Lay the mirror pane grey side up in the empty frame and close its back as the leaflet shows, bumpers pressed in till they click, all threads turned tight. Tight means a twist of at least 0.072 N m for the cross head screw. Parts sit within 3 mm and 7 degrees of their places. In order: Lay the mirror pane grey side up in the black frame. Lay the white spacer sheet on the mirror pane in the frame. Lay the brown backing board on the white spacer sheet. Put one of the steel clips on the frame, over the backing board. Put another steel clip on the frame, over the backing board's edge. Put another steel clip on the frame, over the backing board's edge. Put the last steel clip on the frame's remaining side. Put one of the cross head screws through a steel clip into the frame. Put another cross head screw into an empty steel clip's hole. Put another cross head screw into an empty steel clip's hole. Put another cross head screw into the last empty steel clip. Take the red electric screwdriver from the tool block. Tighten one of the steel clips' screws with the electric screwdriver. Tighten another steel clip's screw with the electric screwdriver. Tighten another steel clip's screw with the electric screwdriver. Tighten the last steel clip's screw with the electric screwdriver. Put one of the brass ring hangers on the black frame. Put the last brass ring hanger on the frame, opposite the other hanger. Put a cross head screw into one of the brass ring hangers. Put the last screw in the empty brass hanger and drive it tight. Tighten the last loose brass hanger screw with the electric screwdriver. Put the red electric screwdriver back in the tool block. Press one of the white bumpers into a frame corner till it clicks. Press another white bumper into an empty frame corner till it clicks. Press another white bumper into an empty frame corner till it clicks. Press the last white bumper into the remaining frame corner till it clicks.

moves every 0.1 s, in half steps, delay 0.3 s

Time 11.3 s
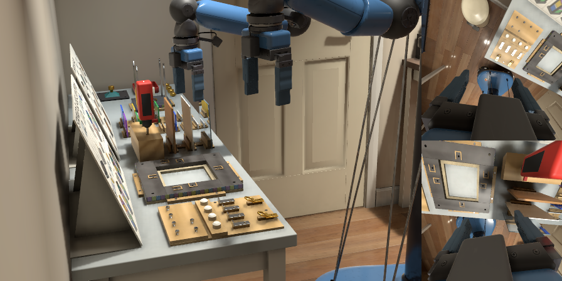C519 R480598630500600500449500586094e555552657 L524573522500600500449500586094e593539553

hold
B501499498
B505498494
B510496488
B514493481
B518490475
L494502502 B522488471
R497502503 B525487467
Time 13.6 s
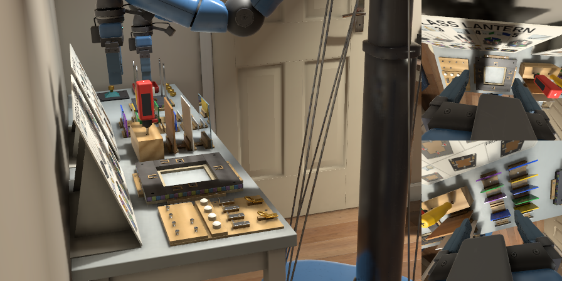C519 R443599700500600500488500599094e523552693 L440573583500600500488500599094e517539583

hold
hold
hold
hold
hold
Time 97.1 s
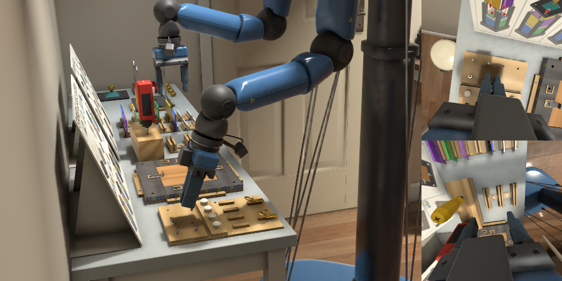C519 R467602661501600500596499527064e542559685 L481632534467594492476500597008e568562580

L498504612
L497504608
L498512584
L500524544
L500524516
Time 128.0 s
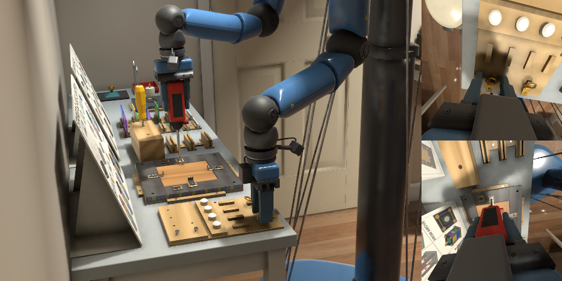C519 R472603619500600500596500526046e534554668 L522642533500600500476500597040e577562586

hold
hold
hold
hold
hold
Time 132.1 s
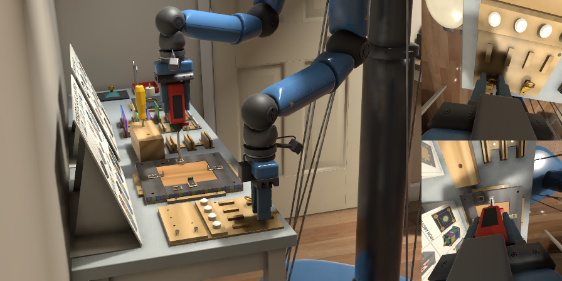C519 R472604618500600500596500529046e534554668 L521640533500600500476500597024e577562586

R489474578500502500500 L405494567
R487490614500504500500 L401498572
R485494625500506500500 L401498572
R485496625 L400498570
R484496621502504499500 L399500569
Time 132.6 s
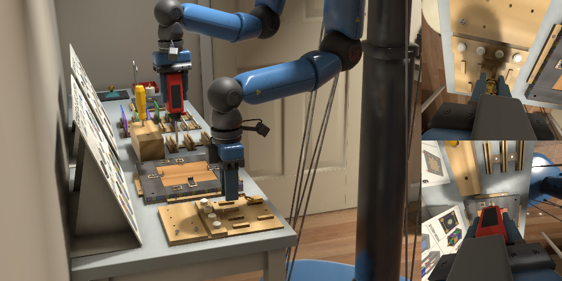C519 R470599630500600500595500531046e535556672 L502634545501600499476501597024e573562583

R486496604502504499500 L400502568
R489496576 L403502565
R495498545501502502500 L426508552
R499498518 L459522528
L485524510
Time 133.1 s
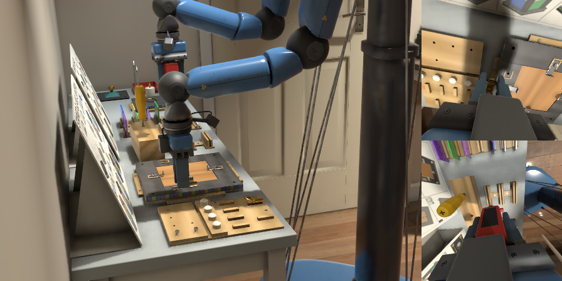C519 R466599662500600499596500528046e540559684 L474634565501600499476501597024e553559579

hold
hold
L503500500
hold
hold
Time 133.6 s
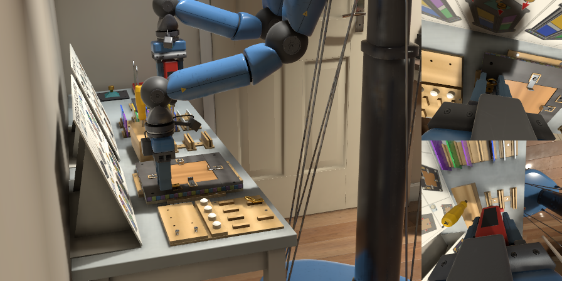C519 R466599666500600500596500527046e541559686 L466638570500600500476500597024e541555580

hold
hold
hold
L500506500
L500512500
L501510502
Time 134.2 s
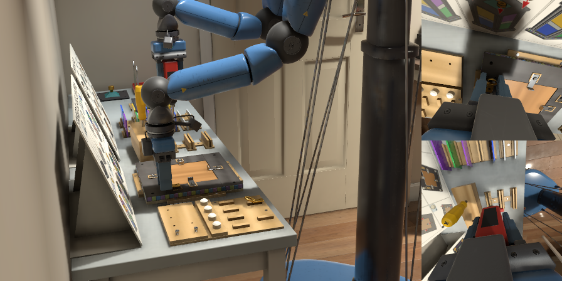C519 R466599666500600500596500527046e541559686 L466638571500600500476500597024e541555580

L500504503
L501502502
L503500500
hold
hold
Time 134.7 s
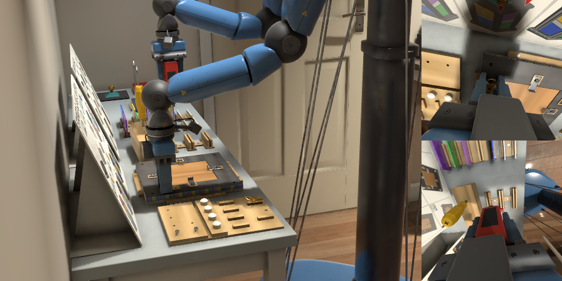C519 R466599666500600500596500527046e541559685 L466640571500600500476500597024e541555580

hold
L500500500500500500515
hold
hold
hold
hold
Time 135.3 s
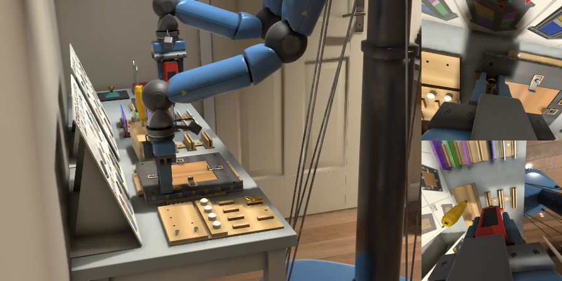C519 R466599666500600500596500527046e541559686 L466640571500600500476500597024e541555580

hold
L503488500
L504468499
L527462491
L562474478
L592490467
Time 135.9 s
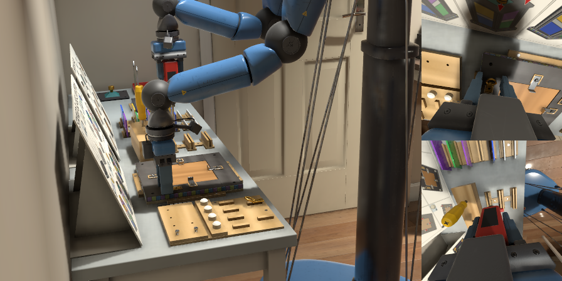C519 R466599666500600500596500527046e541559686 L466639571500600500476500597039e541555580

L605498461
L611500459
L611502459
L607502460
L604502463
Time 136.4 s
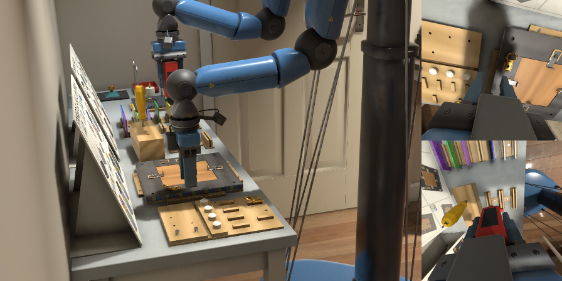C519 R466599666500600500596500527046e541559686 L484633564500600500476500597039e561561581

L586504469
L556510480
L530510489
L512506496500502500500
hold
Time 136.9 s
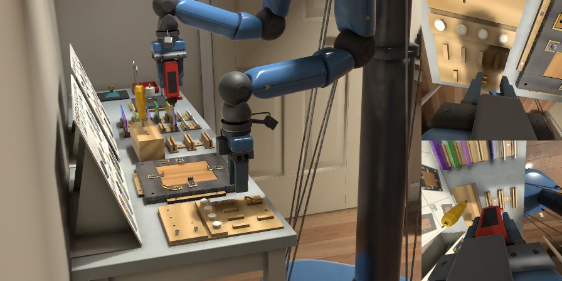C519 R466599666500600500596500527046e541559685 L512634554500600500476500597039e583562588

hold
hold
L500512500
L500526500
L499530498
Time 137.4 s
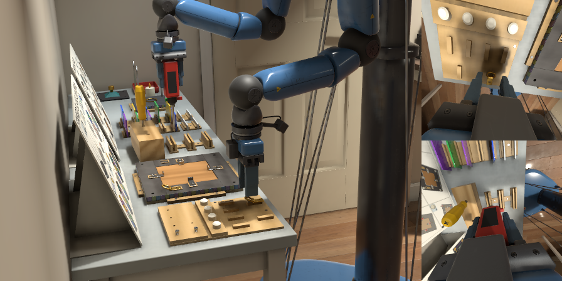C519 R466599666500600500596500527046e541559686 L515635553500600500477500597039e585561589

L499526498499498498500
L500514500
L500504500
L502500499
hold
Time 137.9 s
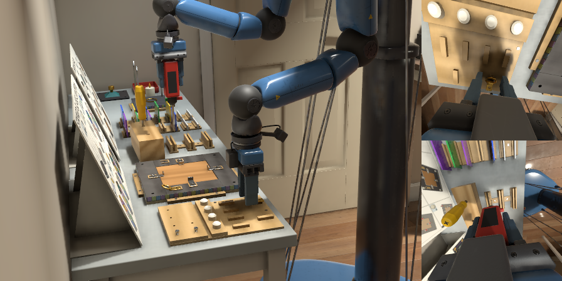C519 R466599666500600500596500527046e541559686 L515641553501600500476500597039e583561588

hold
hold
L500498500501500502460
hold
hold
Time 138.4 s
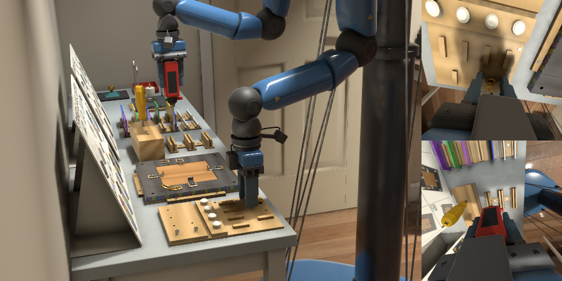C519 R466599666500600500596500527046e541559686 L515642553501600500476500597039e583561588

hold
hold
hold
L500488500
L498466501
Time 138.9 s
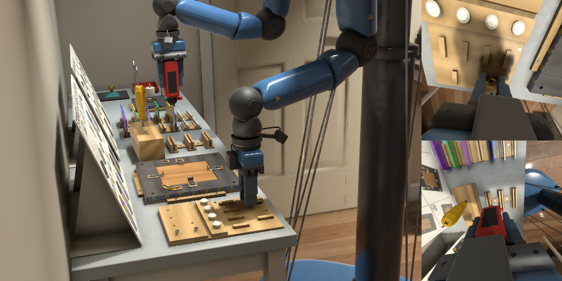C519 R466599666500600500596500527046e541559686 L515642553500600500476500597025e583561589

L485458517
L461468544
L440482566
L426492578500500500500
L420500583
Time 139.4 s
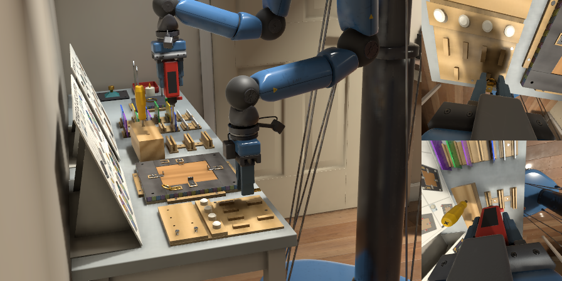C519 R466599666500600500596500527046e541559685 L513635555500600500476500597024e584561589

L420500585
L420500585
L421500584
L421498584
L420498585500500500500
